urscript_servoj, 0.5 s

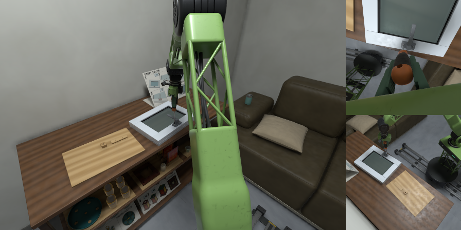R joints 17 35 97 0 48 -65, 832 -231 205, 0 0 -100, 75 -66 0, 31. Torso joints 598. Camera 21 158 738, 75 -35 -56, -42 -91 0
servoj([0.2912, 0.6074, 1.6908, 0.0037, 0.8446, -1.1395])
rq_move(178)
set_torso([0.598])

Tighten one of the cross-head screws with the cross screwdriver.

servoj([0.2900, 0.6069, 1.6957, 0.0016, 0.8339, -1.8705])
rq_move(253)
